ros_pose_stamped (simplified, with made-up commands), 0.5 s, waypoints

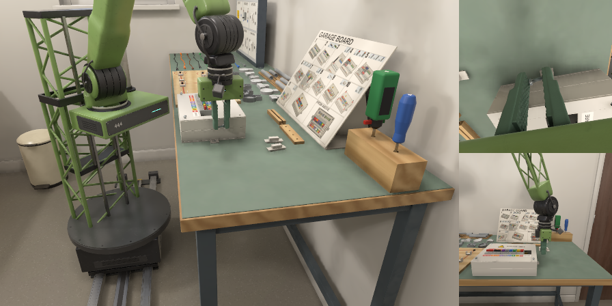R 702 -130 51, 0 0 -100, -70 -71 0, 19. Base. Camera 1152 -794 377, -48 76 -45, 84 54 0
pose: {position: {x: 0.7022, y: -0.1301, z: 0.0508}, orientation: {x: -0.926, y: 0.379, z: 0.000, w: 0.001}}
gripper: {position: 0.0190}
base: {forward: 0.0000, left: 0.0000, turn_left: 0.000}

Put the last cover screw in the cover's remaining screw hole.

pose: {position: {x: 0.7529, y: -0.0354, z: 0.0816}, orientation: {x: -0.960, y: 0.281, z: 0.002, w: 0.001}}
gripper: {position: 0.0112}
